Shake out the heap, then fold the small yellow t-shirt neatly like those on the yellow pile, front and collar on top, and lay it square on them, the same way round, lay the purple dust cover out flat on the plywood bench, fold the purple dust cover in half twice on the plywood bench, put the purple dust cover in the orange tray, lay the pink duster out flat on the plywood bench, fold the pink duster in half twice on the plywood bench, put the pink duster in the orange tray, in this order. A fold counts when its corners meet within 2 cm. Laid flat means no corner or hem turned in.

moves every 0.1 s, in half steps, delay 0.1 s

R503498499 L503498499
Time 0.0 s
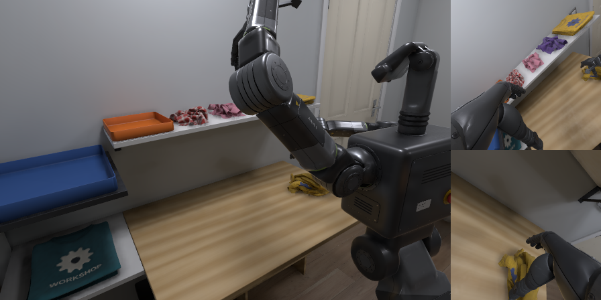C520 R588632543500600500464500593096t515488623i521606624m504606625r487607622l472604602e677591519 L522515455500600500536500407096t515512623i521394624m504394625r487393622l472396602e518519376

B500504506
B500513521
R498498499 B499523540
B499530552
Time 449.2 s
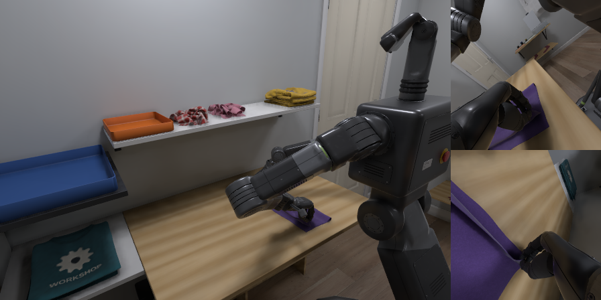C520 R542673540502592539417523449000t515542623i521553626m504553625r488548622l472549609e633599523 L582674478526595516419531450000t515458622i520444625m504444624r488447621l473446609e512597405

hold
Rt501505499
hold
hold
L503498502
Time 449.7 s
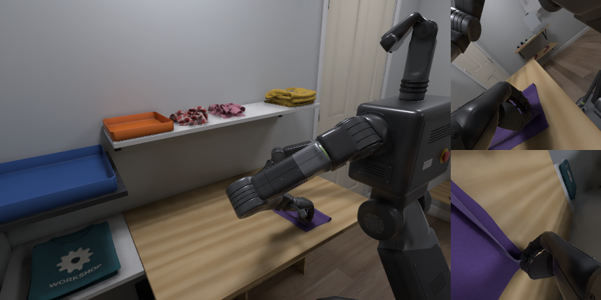C520 R542673540502592539417523449000t515542623i521553625m504553625r488548622l472549609e632599523 L582674478526595516419531450000t515458622i520444625m504444624r488447621l473446609e512598405

R502498501
hold
L503496499
hold
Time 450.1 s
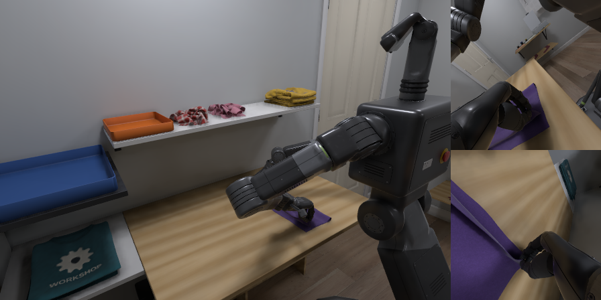C520 R542673540502592539417523449000t515543623i521554625m504553625r488548622l472549609e632599523 L582674479526595516419531450000t515458622i520444625m504444624r488447621l473446609e512598405

hold
R506488501 L509490501
R512476503 L516478505500502500500e493488515
R519464507 L523466509e490482520
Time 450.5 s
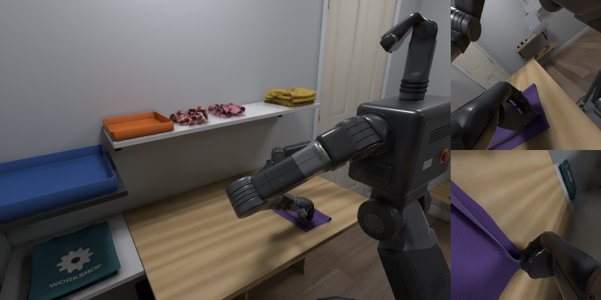C520 R542673540502592539417523449000t515543623i521554625m504553625r488548622l472549609e633599523 L582673479526595516419531451000t515458622i520444625m504444624r488447621l473446609e512597405

R524460510 L529460513e490482524
R528458512 L534460514e492484528
R529460513500502500500 L535462516e493486531
R532460517 L535462516e496488533
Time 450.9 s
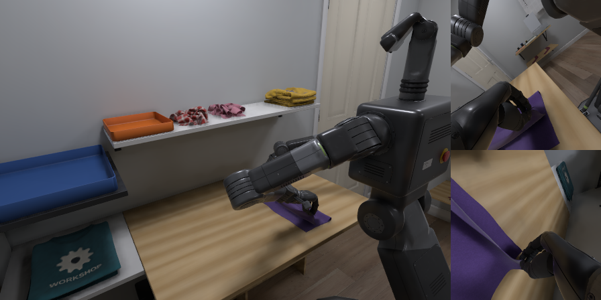C520 R546666542502592539417523449000t515543623i521554625m504553625r488548622l472549609e639596530 L587666481526595516418531451000t515458622i520444625m504444624r488447621l473446609e510594410

R535462519 L535462519
R539466521 L539464521
R540474522 L542472523
R545486525 L546488524
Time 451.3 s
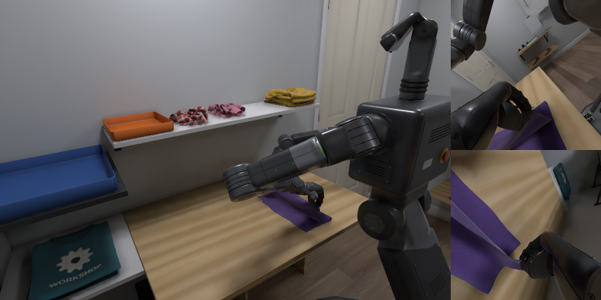C520 R553658546502592539416523450000t515543623i521554625m504553625r488548622l472549609e647593536 L594659485526595516418531451000t515458622i520444625m504444624r488447621l473446609e510592417

R547498526 L548500525
R544510524 L542510523
R533518518 L533516518
R518532509 L516532508
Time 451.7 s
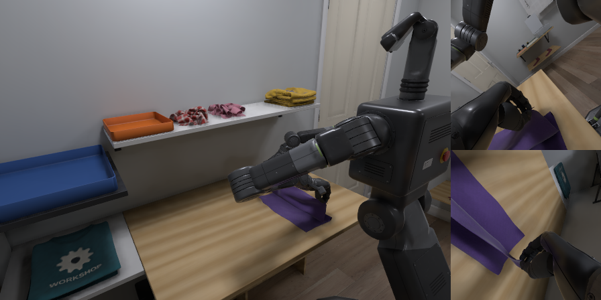C520 R561658551502592539416523450000t515543623i521554625m504553625r488548622l472549609e655593540 L603658490527595516418531451000t515458622i520444625m504444624r488447621l473446609e514599424

R499542497 L501542498
R484540488 L484540488
R472528481 L474530482
R465520476 L462520477
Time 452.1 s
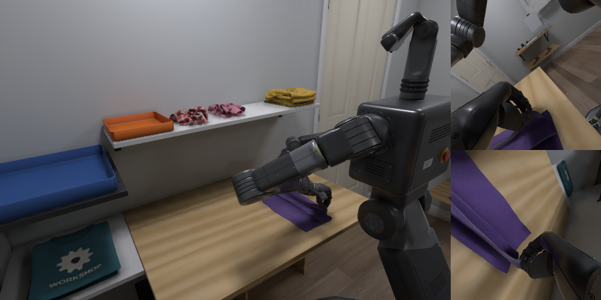C520 R562665551502592539416523450000t515543623i521554625m504553625r488548622l472549609e654597538 L604666491527595516418531451000t515458622i520444625m504444624r488447621l473446609e515601425

R460516473 L459518475
R458514472 L457516474
R460514473 L462514474
R470510480 L470510480e493494470
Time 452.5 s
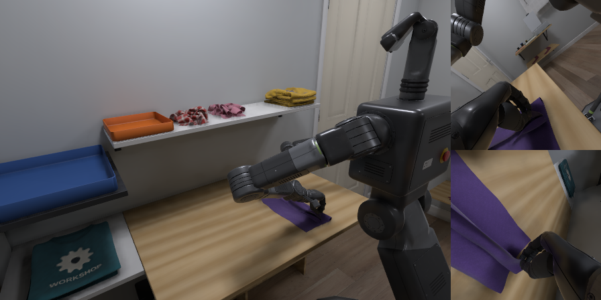C520 R554669546502592539416523450000t515543623i521554625m504553625r488548622l472549609e646599532 L595670486527595516418531451000t515458622i520444625m504444624r488447621l473446609e512596421

R481506486 L479506485e497500475
R493502493 L491502492e499500486
Le500500496
hold
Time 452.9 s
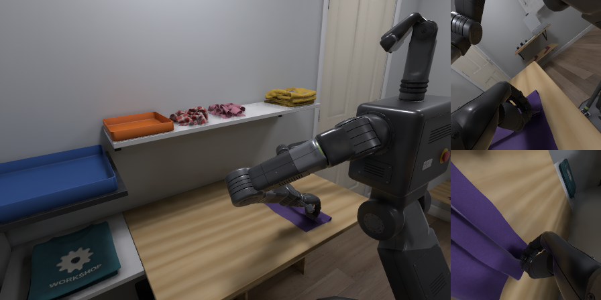C520 R549671543502592539416523450000t515543623i521554625m504553625r488548622l472549609e640600529 L590672483527595516418531451000t515458622i520444625m504444624r488447621l473446609e511596416

hold
L503498499
R503494499 L503496499
R502482501 L503486499
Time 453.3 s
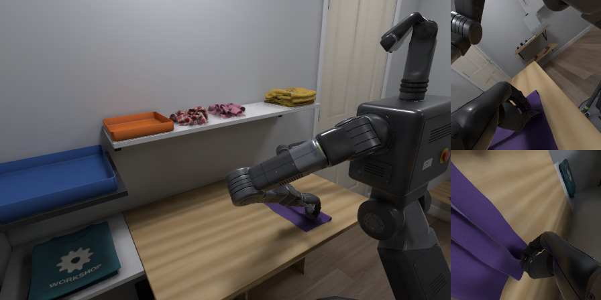C520 R549672543502592539416523450000t515543623i521554625m504553625r488548622l472549609e640600529 L590672483527595516418531451000t515458622i520444625m504444624r488447621l473446609e511596416

R502466501498500499500e503480514 L503472499499500502500
R503452502496500500500e505474519 L504458500498500503500
R505442503 L506450501498500503500
R509442505496500500500 L508450502497500505500
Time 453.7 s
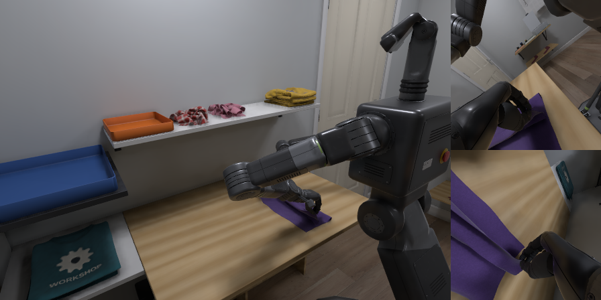C520 R549665543502593538417522450000t515543623i521554625m504553625r488548622l472549609e641597531 L590666483525596515418530451000t515458622i520444625m504444624r488447621l473446609e509592417

R513446506496500500500 L512456503497500505500
R522454511496500502500 L521460508497500505500e497486520
R532456517497500505500 L528462515494500506500e502498527
R544460524497500505500 L540464522496502507500e510512537
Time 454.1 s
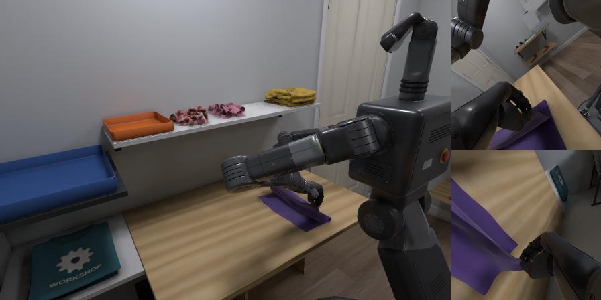C520 R552654545501593536416520449000t515543623i521554625m504553625r488548622l472549609e645592536 L593657484522597513417526450000t515458622i520444625m504444624r488447621l473446609e508587420

R552466530497500505500t501506498i500494498 L547470526496500507500e514522542
R556474532497500505500t501505498 L549476527496500507500
R554486531495500504500i499495498 L547484526496500507500
R552492530497500505500 L547492526498500508500
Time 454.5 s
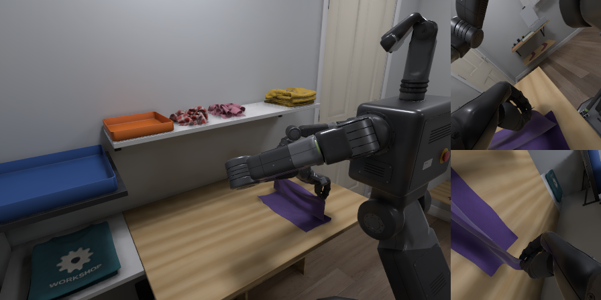C520 R562649551498594533416516449000t515542623i522553625m504553625r488548622l472549609e657591541 L601652490517598510416520450000t515458622i520444625m504444624r488447621l473446609e511591428

R552498530497502505500 L545498525498498508500
R554502531497500505500i500495499 L546502524496500507500
R554504531496500507500 L546504524496500507500
R552506530496500507500 L544504524496500507500
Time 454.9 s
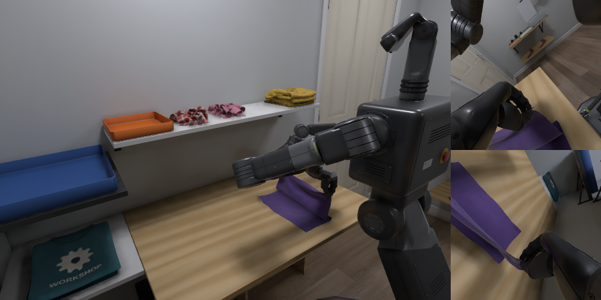C520 R572648557494595531415512449000t515542623i521553626m504553625r488548622l472549609e668592544 L610652495512599507415514449000t515458622i520444625m504444624r488447621l473446609e516596439

R551508528497500505500e547500503 L542506523496500507500
R548512529498500503500 L540510522499500506500
R547520526498500503500 L540516522499500506500
R544530524495500504500 L539524521497500505500
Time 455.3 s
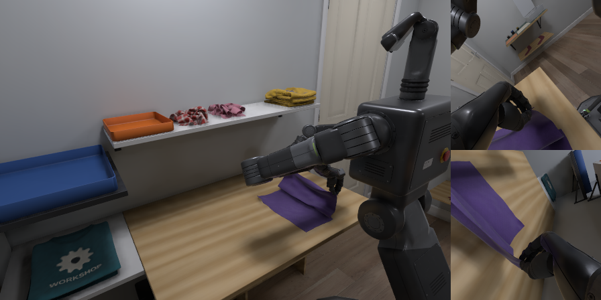C520 R582651564490595529415507448000t515542623i521553626m504553625r488548622l472549609e678592544 L619654500508600505414509449000t515458622i520444625m504444624r488447621l473446609e524600449

R542534523497500505500 L538530518497500505500
R539540521498500503500 L533536515497500505500
R535544519498500503500 L528538515497500505500
R525542513 L522536511
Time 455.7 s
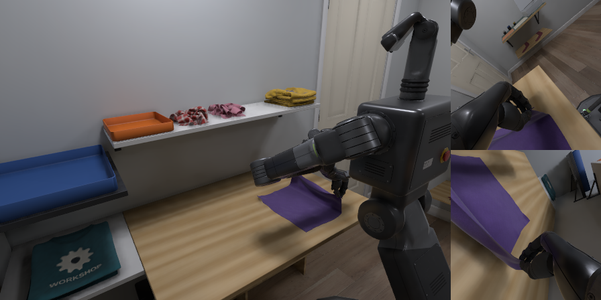C520 R591659569488596527415504448000t515542623i521553626m504553625r488548622l472549609e685596543 L626661504504600502414504449000t515458622i520444625m504444624r488447621l473446609e532604456

R515534507 L513530506503500499500
R494508494502500497500 L496506495504500498500
R474478482503500495500 L477480484503500495500
R457460471505500496500t501506498i499495498 L462466477504500493500
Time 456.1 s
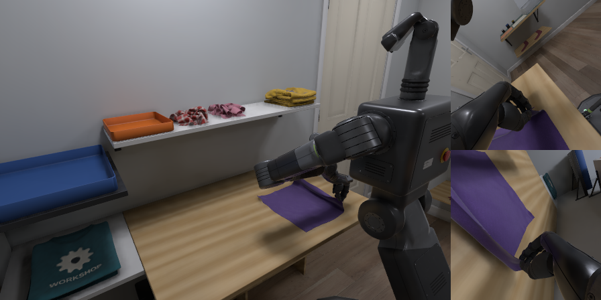C520 R592664570488596527415504448000t515542623i521553626m504553625r488548622l472549609e686599541 L627665505504600502414504449000t515458622i520444625m504444624r488447621l473446609e536607457

R453458469503500495500t501505498 L457466474504500493500
R450462467503500495500e462478512 L458470472504500493500e454474465
R452472468503500495500 L460474473504500493500
R452478468503500495500i500496498 L458482472503500495500
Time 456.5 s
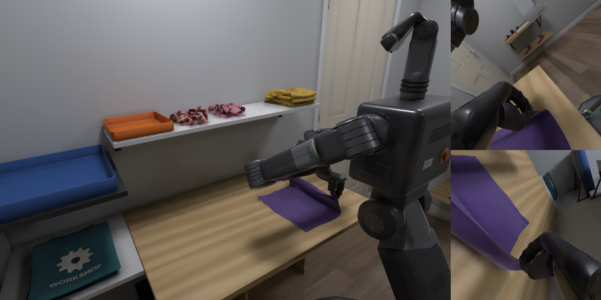C520 R583657564491595529415508448000t515542623i521553625m504553625r488548622l472549609e680595543 L619659500509599505415510449000t515458622i520444625m504444624r488447621l473446609e527603450

R452482468503500495500 L458484472503500495500
R450488467503500495500 L458490472504500493500
R452494468503500495500 L460496473504500493500
R450502467503500495500 L460504473504500493500
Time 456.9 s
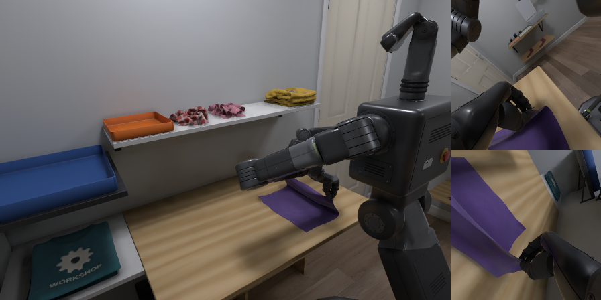C520 R572654558495595531415512449000t515542623i521553625m504553625r488548622l472549609e670594543 L611657495513599508415516449000t515458622i520444625m504444624r488447621l473446609e519599441

R450508470505500496500 L460508473503500495500
R452514468505500496500 L459514475503500495500
R453518469 L462516477503500495500
R455522470502500497500 L465522476501500494500
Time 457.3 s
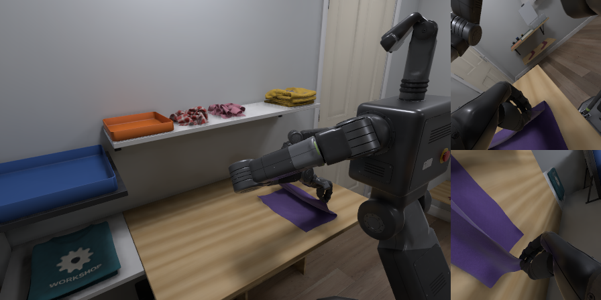C520 R562656552498594533416517449000t515542623i521553625m504553625r488548622l472549609e659594541 L602659490517598511416520450000t515458622i520444625m504444624r488447621l473446609e513595431

R460526473502500497500 L467524477501500494500
R463532475502500497500 L470528480502500497500
R465538476504500498500 L472532481502500497500
R467540477504500498500 L475536480502502497500
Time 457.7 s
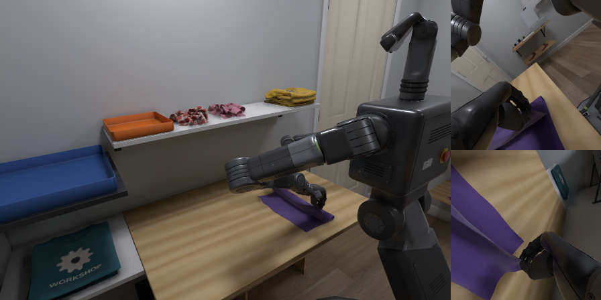C520 R554663546501594534416519449000t515542623i521553625m504553625r488548622l472549609e649596535 L595664486521597512417524450000t515458622i520444625m504444624r488447621l473446609e510591426

R470538480 L473536483502500497500
R477532484501500498500 L480530488
R486524489 L486520492501500498500
R494510494
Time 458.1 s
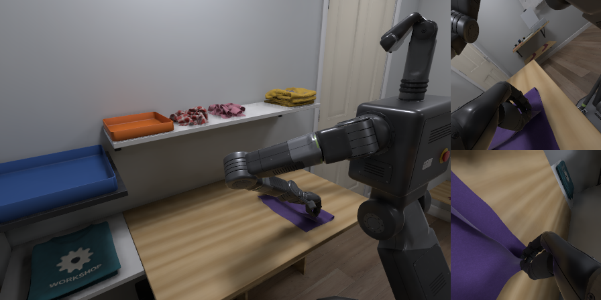C520 R548670543503593536416522450000t515542623i521553625m504553625r488548622l472549609e640599529 L590671483523596513417527450000t515458622i520444625m504444624r488447621l473446609e509587426

L502502497502500501500
L504498500
hold
hold
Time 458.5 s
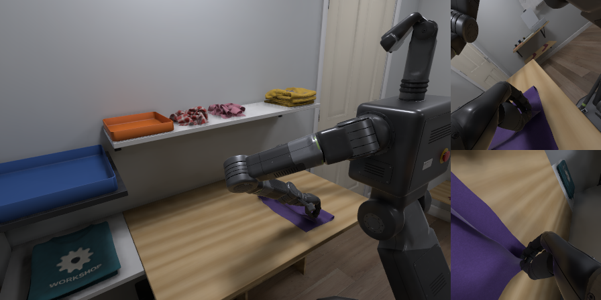C520 R547671542503593536416522450000t515542623i521553625m504553625r488548622l472549609e638600527 L590672483523596514417527451000t515458622i520444625m504444624r488447621l473446609e509589424

hold
hold
L504498498
R503498499 L504498498
Re496492502
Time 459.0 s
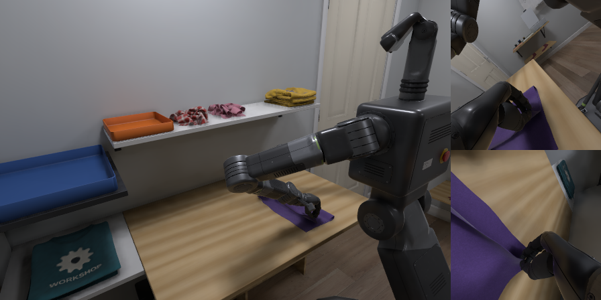C520 R547671542503593536416522450000t515542623i521553625m504553625r488548622l472549609e638600527 L590672483523596514417527451000t515458622i520444625m504444624r488447621l473446609e509589424

hold
hold
hold
hold
R499500497501500498500 L499500497
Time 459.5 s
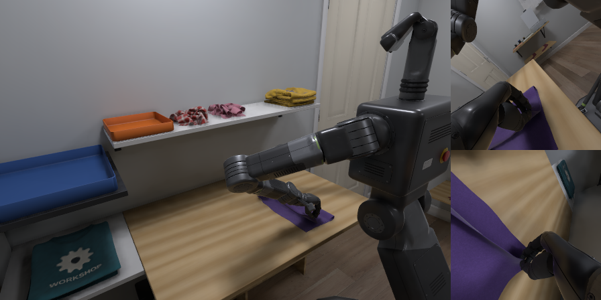C520 R547671542503593536416522450000t515542623i521553625m504553625r488548622l472549609e638599527 L590672482523596514417527451000t515458622i520444625m504444624r488447621l473446609e509589424

R494502494 L496502495
R489504491 L494504491
R487506490501500498500 L491504492
R486506492 L491506492499500497500
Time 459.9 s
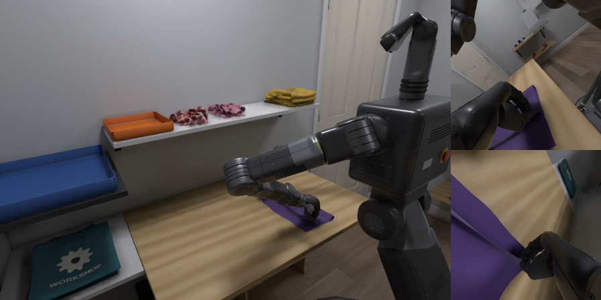C520 R545673541504593536417523450000t515542623i521553625m504553625r488548622l472549609e636599526 L588673481523596514417527451000t515458622i520444625m504444624r488447621l473446609e509590421

R486506492501500498500 L491506492
R490506494 L495506492500500500500
R493502493 L498502496
R498500496 L501500498
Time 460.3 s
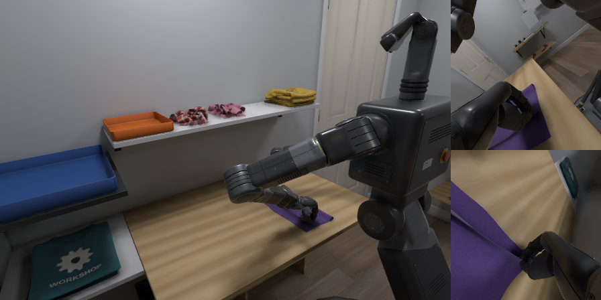C520 R542674540505593537417524450000t515542623i522553625m504553625r488548622l472549609e631599522 L586674480524596514418528451000t515458622i520444625m504444624r488447621l473446609e510593416

hold
hold
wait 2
R500502500 L499504497t502491497
R497506498t500499500i499501500m500503500r499506500l499505501 L496508495498498503500t501497499i500503499m500498500r499496501l499496501
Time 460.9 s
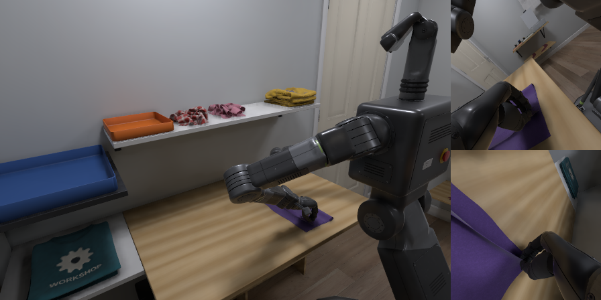C520 R542674540505593537417524450000t515542623i522553625m504553625r488548622l472549609e630599521 L586675480524596514418528451000t515458622i520444625m504444624r488447621l473446609e510593416

R496504495497500505500t500489501i500510500m500511500r499513500l499514501 L496508495496498507500t501510501i501493500m500491501r499488501l499490501
R496500495493500507500t500482501i500516500m500513500r500517500l500521500 L498500496495500509500t500518502i501487500m500487501r500484500l499485500e489466540
R498498499492500509500t500483501i500515500m500514501r500518500 L499498497494500510500t500519503i501486501m500488501l501490500e490462548
R497496498492500509500l501509499 L498496499493500512500i500491501r500492499l501492499
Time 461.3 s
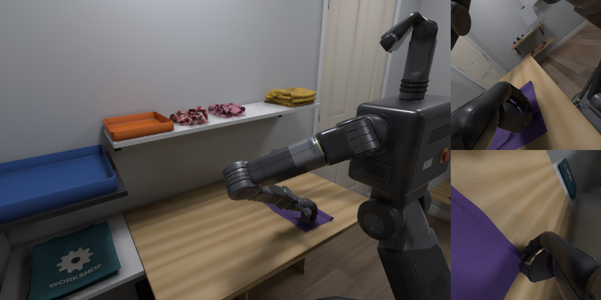C520 R541676539502594535416521449013t515533624i521561625m504562625r487559622l471562610e629600520 L585676479521597512417524450013t515465623i521439625m504436625r487437622l471437610e509590419

R498496496492500509500t500496500l501505500 L500496496494502510500t500505500l501495500
R498498496490500508500 L498496496494500510500t500501500r500498500e499496502
R498498496491502506500e499498497 L499498495493500512500
R498496496493500507500 L499498497494500513500
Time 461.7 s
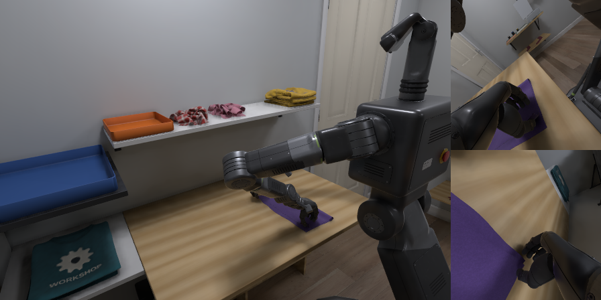C520 R539676539497596529415512448032t515523624i521570625m504570626r487571622l472573610e630601520 L583676478513599507415515449032t515477624i521430626m504429625r487429621l473428610e508586424

R498496499493500507500 L499498497493500512500
R500498500490500508500 L498498499494500510500
R498498499490500508500e499500497 L499498497494500510500
R498498499493500507500 L499498497494500510500
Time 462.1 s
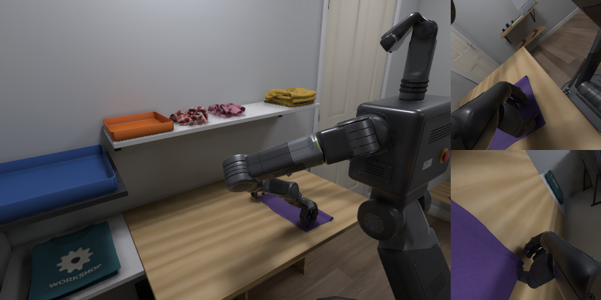C520 R538676538492597523415505448032t515523624i521571625m504570626r487571622l473573610e631601520 L582676478505600503414506449032t515477625i521430626m504429625r488429621l473428610e509588423

L501498498496500507500
hold
hold
hold
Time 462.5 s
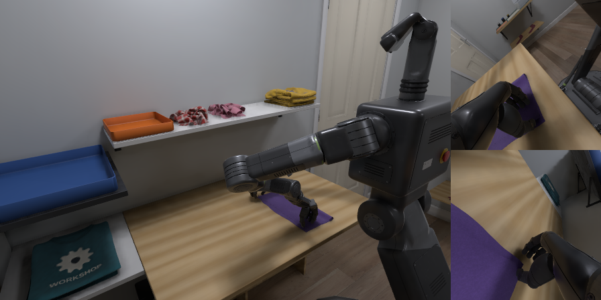C520 R537676538489597520415501448032t515523624i521571625m504570626r487571622l473573610e631601520 L582676477501600500414500449032t515477625i521430626m504429625r488429621l473428610e509589424

hold
L502498501
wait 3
R504498500495500504500 L504500500500500504500
R506502501490502513500 L504502500495500511500
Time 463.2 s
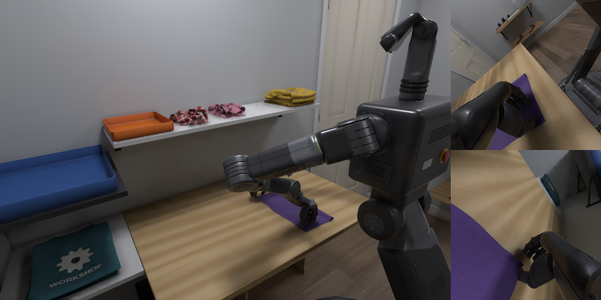C520 R537676538489597520415501448032t515523624i521571625m504570626r487571622l473573610e631601520 L582676478501600500414500449032t515477625i521430626m504429625r488429621l473428610e509589424

R510508504485502517500 L507506500492500514500
R510510504484500518500 L506506501491500515500
R508506502489500514500 L504506500493500512500
R505504499495500509500
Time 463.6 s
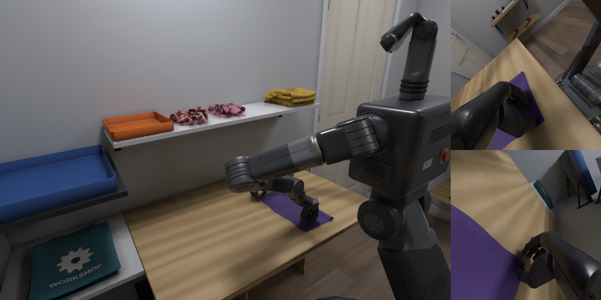C520 R538677538479597512415488449032t515523624i521571625m504570626r487571622l473573610e633605519 L582677478492600495415491449032t515477625i521430626m504429625r488429621l473428610e510591427

hold
R501500498 L501500498
R503500499
R503500499 L503502499
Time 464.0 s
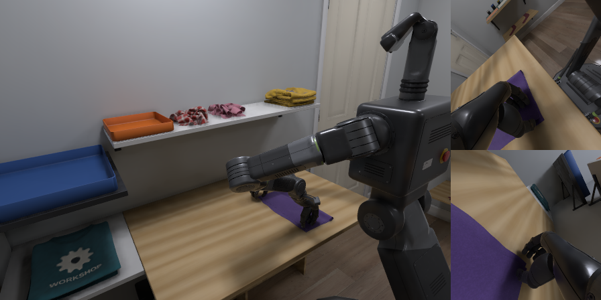C520 R538678538476597509415484449032t515523624i521571625m504570626r487571622l473573610e634606518 L582678478490599494415488449032t515477625i521430626m504429625r488429621l473428610e511592428

R501502498
R498500496 L499502497
R496500495 L497500493
R496500495t501500501 L495500492
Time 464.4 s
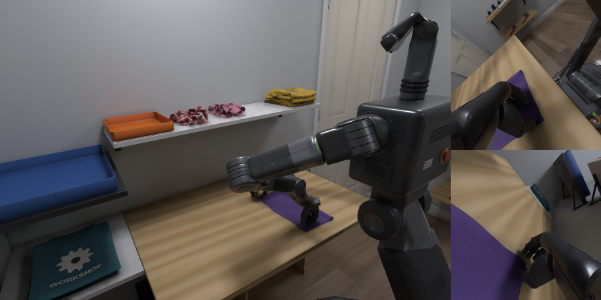C520 R538678538476597509415484449032t515523624i521571625m504570626r487571622l473573610e633606518 L582678478490599494415488449032t515477625i521430625m504429625r488429621l473428610e511592428

R494498494 L495500492501500503500
R495498492 L495500492
Rt501501500 L497500493
hold
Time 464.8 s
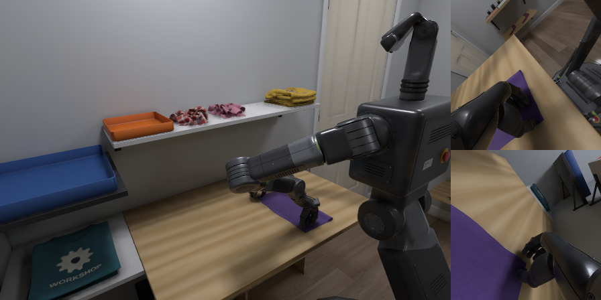C520 R536678537476597510415484449033t514522625i521571625m504570626r487571622l473573610e631605517 L581678476489599494415488449033t515477625i521429626m504429625r488429621l473428610e510591426

hold
hold
R502474501498504499500t502502500i500499500l500499500 L499476497499496497500t500499500i500501500m500501500r500501500
R503450499499506497500 L498454496500490496500
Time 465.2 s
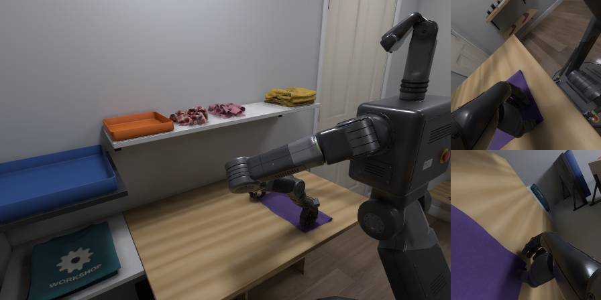C520 R536678537476597509415484450032t515523625i521571625m504570626r487571622l473573610e631605516 L580678476489599494415488449033t515477625i521430626m504429625r488429621l473428610e510591426

R511438497498512496500t501501500e552486557 L498446499501484494500
R525444494496518495500t499500500 L499456497501478494500
R545452492491524495500 L498468499501472494500
R560462490489526495500t499499500 L497478501501470494500
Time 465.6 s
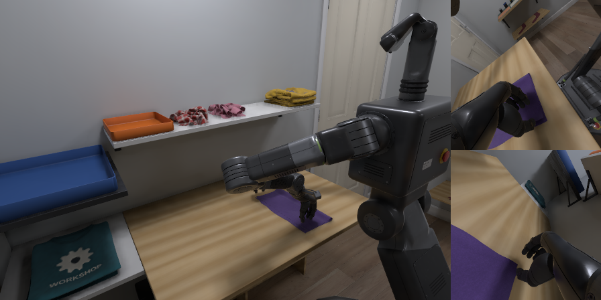C520 R539667536480598510410486459030t516525625i521570625m504570626r487571622l473572610e641603527 L580669476495600494422492438031t515476625i521430625m504430625r488430621l473428610e508588420

R581470486489528495500 L497486501501468494500
R593474482487528494500 L497490501500468493500
R601478480487528494500 L497492501500468493500
R602482475488528493500 L497492501501468494500
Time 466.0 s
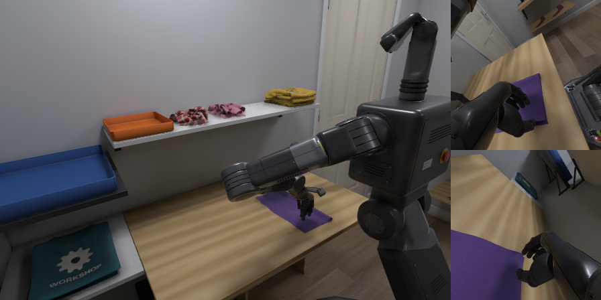C520 R556661534485599506403487478031t515524625i521570625m504570626r487571622l473572610e659600538 L579666476501600494438496422031t515476625i521430625m504430625r488430621l473428610e508590412

R598488471488528493500 L497494501501468494500
R592490465488530493500 L499496502502468492500
R581496460489530495500 L499498502501470494500
R573500453489530498500 L499500502501470494500
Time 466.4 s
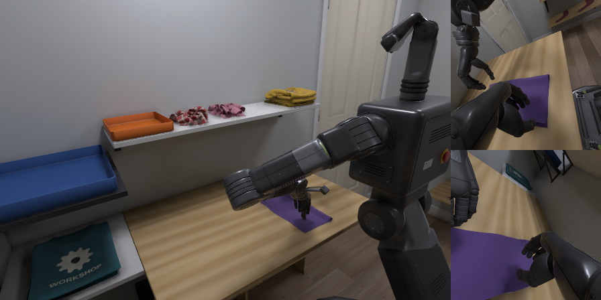C520 R575659527490600501400490499031t515524625i521570625m504570626r487571622l473572610e679602539 L578665477508600496457499410031t515476625i521430625m504430625r488430621l473428610e510592406

R566504449489530498500 L501502503503470495500
R567506445491532499500 L502504501505470496500
R567510440490532501500 L502504501505470496500
R566514437490532501500 L503504502502470497500
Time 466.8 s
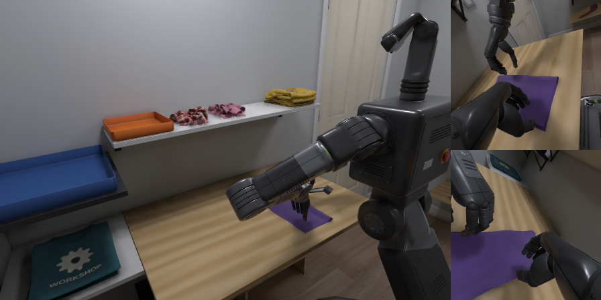C520 R589660517490599497403491522031t515524625i521570625m504570626r487571622l473572610e693610533 L578666477512599500477503403031t515476625i521430625m504430625r488430621l473428610e512597401

R561518434490530501500 L505506503502470497500
R553520432491530499500e539538447 L504510505503472495500e517524492
R544528431491530499500e531540442 L502516504503472495500
R537534431493528500500e525542436 L502520504502476497500
